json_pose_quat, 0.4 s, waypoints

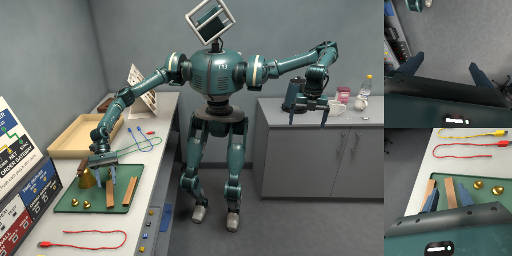R 700 -274 80, 61 43 -67, 58 -82 0, 46. L 295 454 236, 0 0 -100, 0 100 0, 110. Base. Camera 1318 325 750, -82 -30 -49, -32 95 -4
{"right": {"position": [0.700, -0.274, 0.080], "rotation": [0.125, -0.870, -0.276, -0.388], "gripper": 0.046}, "left": {"position": [0.295, 0.454, 0.236], "rotation": [0.001, 0.001, 1.000, 0.000], "gripper": 0.110}, "base": [0.000, 0.000, 0.000]}

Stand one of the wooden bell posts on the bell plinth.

{"right": {"position": [0.700, -0.275, 0.021], "rotation": [0.129, -0.868, -0.278, -0.390]}}
